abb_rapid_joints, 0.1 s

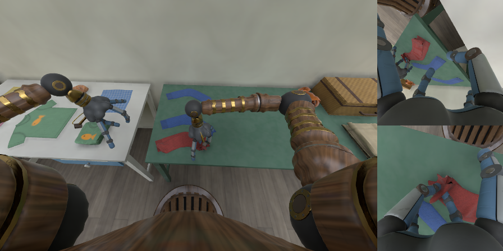R joints 31 75 -106 121 78 -98 35, 447 -87 839, -15 -24 -96, 52 81 -29, 1, tips 0 -9 180, 116 0 177, 0 12 179, -116 0 177. L joints 90 88 -95 125 106 -71 -54, 497 367 988, 4 -43 -90, -8 90 -43, 51, tips 0 35 179, 146 0 157, 0 -35 179, -146 0 158. Torso joints 315. Base. Head 0 56. Camera 106 3 1547, 56 0 -83, 1 -100 0
T_ROB_R: MoveAbsJ [31.5,75.1,-106.1,120.9,78.3,-98.1,35.4], vmax, fine, tool0;
T_ROB_R: g_MoveTo 1.0;
T_ROB_R: Set_thumb [0.0,-9.1,180.4];
T_ROB_R: Set_index [116.5,0.0,177.0];
T_ROB_R: Set_middle [-0.1,11.5,179.2];
T_ROB_R: Set_ring [-116.2,0.1,176.6];
T_ROB_L: MoveAbsJ [90.2,88.0,-95.4,124.7,105.7,-70.7,-54.2], vmax, fine, tool0;
T_ROB_L: g_MoveTo 50.6;
T_ROB_L: Set_thumb [0.0,35.0,178.8];
T_ROB_L: Set_index [146.2,-0.1,157.4];
T_ROB_L: Set_middle [-0.1,-35.2,179.2];
T_ROB_L: Set_ring [-146.0,-0.2,157.6];
Set_torso [314.6];
Set_base [0.0,0.0,0.0];
Set_head [0.3,56.1];

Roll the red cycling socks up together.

T_ROB_R: MoveAbsJ [26.3,78.0,-107.2,115.8,84.1,-98.3,35.2], vmax, fine, tool0;
T_ROB_R: g_MoveTo 0.0;
T_ROB_R: Set_thumb [0.0,2.7,173.8];
T_ROB_R: Set_index [116.1,0.0,177.2];
T_ROB_R: Set_middle [-0.1,-2.5,171.3];
T_ROB_R: Set_ring [-116.2,0.1,176.3];
T_ROB_L: MoveAbsJ [90.2,87.9,-95.4,124.7,105.7,-70.7,-54.3], vmax, fine, tool0;
T_ROB_L: g_MoveTo 50.8;
T_ROB_L: Set_thumb [0.0,35.7,178.6];
T_ROB_L: Set_index [146.3,-0.1,157.6];
T_ROB_L: Set_middle [-0.2,-35.3,178.2];
T_ROB_L: Set_ring [-146.3,-0.3,157.8];
Set_base [0.0,-0.1,0.0];
